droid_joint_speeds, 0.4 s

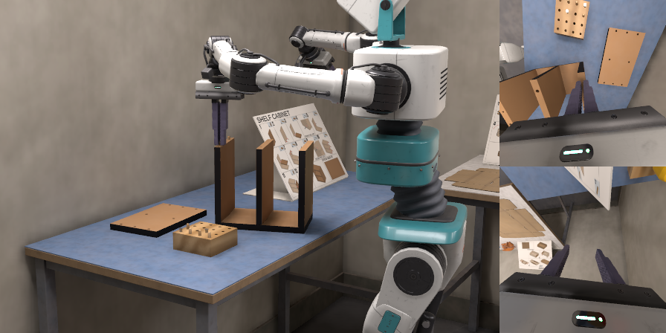R joints 115 59 -119 45 59 -102 98, 398 -760 327, -36 -61 -71, 86 -51 1, 66. L joints 96 13 -84 71 93 -99 -25, 527 48 247, 1 0 -100, 99 12 1, 6. Torso joints 378. Base. Camera -254 1935 605, 34 -92 -21, -94 -34 0

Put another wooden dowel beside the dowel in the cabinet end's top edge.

[0.00, 0.00, 0.00, 0.00, 0.00, 0.00, 0.00, 0.49, 0.02, 0.00, 0.02, -0.01, 0.01, -0.02, 0.00, 1.00, -0.001, 0.000, 0.000, 0.000]
